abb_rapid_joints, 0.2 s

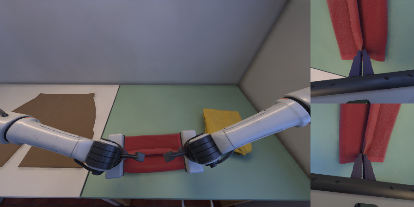R joints 95 26 -128 127 -133 64 18, 385 -99 829, 36 5 -93, 92 13 37, 4. L joints 76 40 -111 133 -140 84 20, 358 150 829, 37 5 -93, -92 -13 -37, 4. Torso joints 392. Base. Head 3 45. Camera 151 4 1363, 70 4 -71, 5 -100 0
T_ROB_R: MoveAbsJ [95.5,25.6,-128.2,126.5,-133.0,63.6,18.4], vmax, fine, tool0;
T_ROB_R: g_MoveTo 4.2;
T_ROB_L: MoveAbsJ [75.8,39.8,-111.1,133.1,-140.1,83.6,20.4], vmax, fine, tool0;
T_ROB_L: g_MoveTo 4.4;
Set_torso [392.0];
Set_base [0.0,0.0,0.0];
Set_head [3.0,45.1];

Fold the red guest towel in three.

T_ROB_R: MoveAbsJ [95.2,25.7,-128.3,126.5,-133.4,63.6,18.4], vmax, fine, tool0;
T_ROB_R: g_MoveTo 0.0;
T_ROB_L: MoveAbsJ [75.7,39.9,-111.2,133.0,-140.4,83.4,20.4], vmax, fine, tool0;
T_ROB_L: g_MoveTo 0.0;
Set_base [-0.1,0.0,0.0];
Set_head [3.0,45.2];
